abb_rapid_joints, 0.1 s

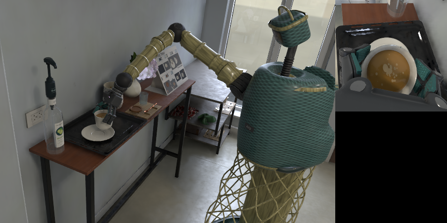R joints 140 58 22 106 90 31 32, 810 -451 1103, 56 11 -82, 18 -98 -1, 99. Torso joints 747. Base. Camera 1236 905 1878, -47 -76 -45, -87 48 10
MoveAbsJ [140.3,57.6,22.2,106.1,90.3,31.2,31.9], vmax, fine, tool0;
g_MoveTo 99.0;
Set_torso [747.2];
Set_base [0.0,0.0,0.0];

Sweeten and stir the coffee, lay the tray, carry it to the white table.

MoveAbsJ [140.0,57.4,22.5,105.8,90.6,31.2,31.8], vmax, fine, tool0;
g_MoveTo 89.3;
Set_base [-0.3,0.0,0.0];
